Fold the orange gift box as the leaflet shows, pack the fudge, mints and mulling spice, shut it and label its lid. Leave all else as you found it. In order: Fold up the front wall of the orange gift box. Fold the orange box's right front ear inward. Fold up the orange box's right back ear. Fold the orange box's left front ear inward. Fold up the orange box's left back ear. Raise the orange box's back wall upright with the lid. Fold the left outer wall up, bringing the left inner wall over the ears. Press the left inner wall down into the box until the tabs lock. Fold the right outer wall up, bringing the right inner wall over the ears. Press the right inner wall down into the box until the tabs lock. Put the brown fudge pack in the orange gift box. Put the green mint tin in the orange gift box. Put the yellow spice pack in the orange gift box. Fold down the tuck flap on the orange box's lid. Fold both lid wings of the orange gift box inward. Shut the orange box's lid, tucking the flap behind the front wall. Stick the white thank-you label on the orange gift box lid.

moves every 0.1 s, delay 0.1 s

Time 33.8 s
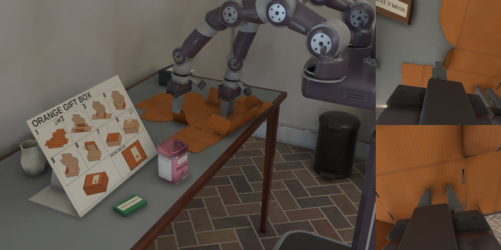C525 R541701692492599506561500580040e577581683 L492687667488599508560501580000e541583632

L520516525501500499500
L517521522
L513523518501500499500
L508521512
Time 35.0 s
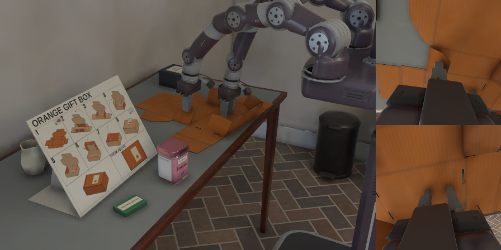C525 R541701692492599506561500580040e576581682 L498686681490599509560499580000e544586639

L467490505
L470504503
L477513500500500501500
L488519497
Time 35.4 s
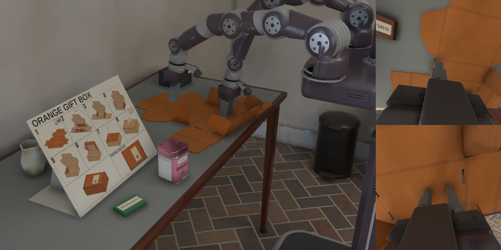C525 R541701692492600506561500580040e577581683 L487683683490599509560499580000e541597638

L498522497e500524498
L503518497
L506510496
L508497494e497467503
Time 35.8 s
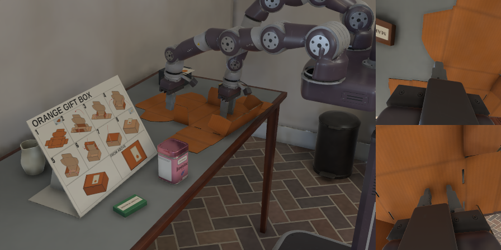C525 R541701692492599506561500580040e577581682 L484691682489599509560499580000e540606637

L512490492e496454503
L515484489
L519483486
L524485482
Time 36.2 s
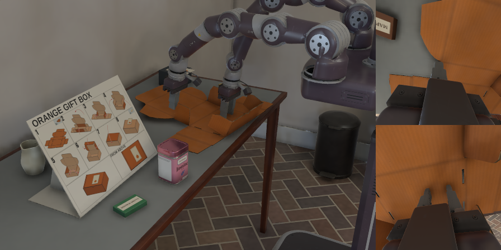C525 R542701692492600506560500580040e577581682 L488687679488599510560499580000e540591638

L526489481500500500500
L526495481500500501500
L526500481501500501500
L525505482501499501500
